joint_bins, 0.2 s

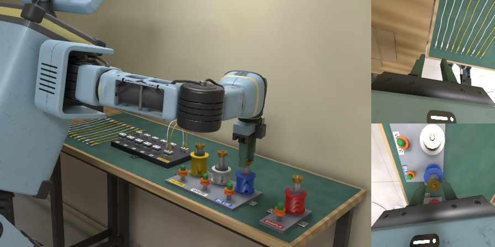R joints 107 83 -84 103 -92 86 98, 437 -500 109, 1 0 -100, 98 21 1, 41. L joints 131 82 -100 132 94 -92 50, 360 365 161, -1 0 -100, 0 -100 0, 39. Torso joints 396. Base. Camera -590 -1207 605, 70 65 -30, 69 -73 3

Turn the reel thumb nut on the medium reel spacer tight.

132 128 132 129 130 135 127 95 128 128 128 128 128 128 128 91 128 128 128 128
